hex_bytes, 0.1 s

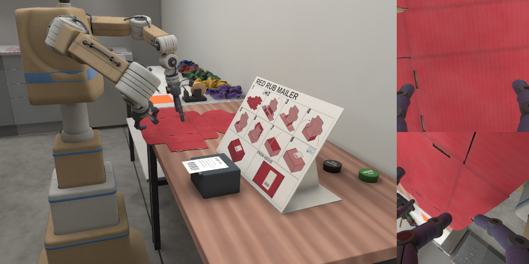R -199 446 1299, 7 68 73, -72 54 -43, 29, tips 0 -23 146, 0 23 147. L -83 459 1458, 17 98 3, 21 -1 -98, 126, tips 0 75 146, 0 -74 147. Base. Camera 502, 0 35 94, 100 0 0

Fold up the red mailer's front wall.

7BB87781C86F7C489DC638008008008008008008147FE80B81D81D7D2000800800800800800800800800800
